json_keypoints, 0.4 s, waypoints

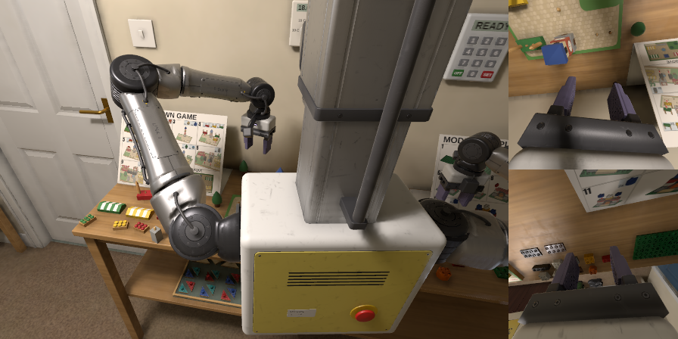R 273 -468 148, 0 0 -100, -19 -98 0, 51. L 427 107 238, -1 0 -100, 48 88 -1, 53. Base. Camera -351 141 676, 83 -3 -56, -2 -100 1
{"right": {"points": [273.1, -467.7, 267.9, 280.0, -432.5, 148.0, 266.3, -502.7, 147.9]}, "left": {"points": [427.2, 107.0, 358.5, 444.4, 138.8, 238.3, 408.9, 74.4, 238.7]}, "base": [0.0, 0.0, 0.000]}

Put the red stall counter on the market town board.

{"right": {"points": [273.2, -467.7, 268.2, 280.0, -432.6, 148.2, 266.3, -502.8, 148.3]}, "left": {"points": [451.5, 200.9, 355.3, 448.2, 237.7, 235.4, 454.7, 164.5, 235.2]}}
